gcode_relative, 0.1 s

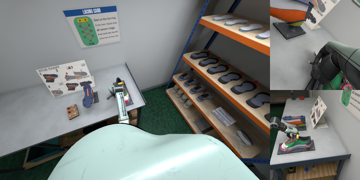R 636 -86 35, 0 0 -100, 99 13 0, 0, tips 22 47 128, 25 64 130, 8 52 84, -13 49 75. Base. Camera 94 -35 822, 51 -28 -81, -48 -88 0

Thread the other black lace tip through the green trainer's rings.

G4 P0
